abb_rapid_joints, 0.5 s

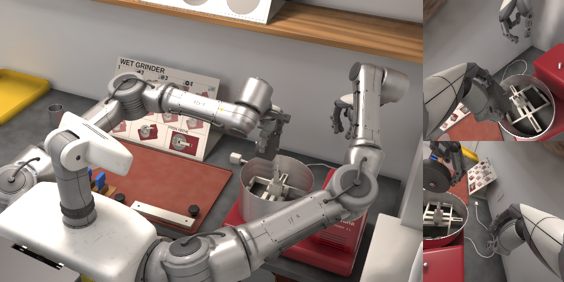R joints 84 58 -49 58 106 -84 -37, 776 -355 318, 0 0 -100, 53 85 0, 20, tips 16 33 134, 26 69 135, 7 69 135, -11 43 72. L joints 104 15 -68 88 65 -98 93, 628 -187 320, -1 2 -100, -100 -3 0, 66, tips 12 -9 134, 26 -91 135, 7 -92 135, -11 -46 60. Torso joints 710. Base. Camera -511 -596 1197, 72 37 -59, 46 -89 1
T_ROB_R: MoveAbsJ [83.9,58.0,-49.4,58.1,106.1,-84.1,-37.3], vmax, fine, tool0;
T_ROB_R: g_MoveTo 19.6;
T_ROB_R: Set_thumb [15.6,32.8,134.2];
T_ROB_R: Set_index [25.6,68.5,135.3];
T_ROB_R: Set_middle [7.2,68.7,135.2];
T_ROB_R: Set_ring [-11.0,43.3,71.6];
T_ROB_L: MoveAbsJ [103.9,14.8,-68.1,87.7,65.3,-98.0,92.5], vmax, fine, tool0;
T_ROB_L: g_MoveTo 66.4;
T_ROB_L: Set_thumb [11.7,-8.9,134.1];
T_ROB_L: Set_index [26.0,-91.5,135.4];
T_ROB_L: Set_middle [7.1,-91.6,135.2];
T_ROB_L: Set_ring [-11.1,-46.4,60.4];
Set_torso [709.8];
Set_base [0.0,0.0,0.0];

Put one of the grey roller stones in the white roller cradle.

T_ROB_R: MoveAbsJ [83.8,57.9,-49.5,58.4,106.0,-83.9,-37.1], vmax, fine, tool0;
T_ROB_R: Set_thumb [16.2,32.8,134.3];
T_ROB_R: Set_index [25.6,69.3,135.3];
T_ROB_R: Set_middle [7.1,69.1,135.2];
T_ROB_L: MoveAbsJ [105.2,1.1,-72.6,69.7,61.7,-90.3,90.8], vmax, fine, tool0;
T_ROB_L: g_MoveTo 51.5;
T_ROB_L: Set_thumb [12.7,-45.9,127.1];
T_ROB_L: Set_index [23.7,-71.9,133.6];
T_ROB_L: Set_middle [6.9,-73.5,132.1];
T_ROB_L: Set_ring [-11.1,-46.1,60.1];
Set_torso [711.3];
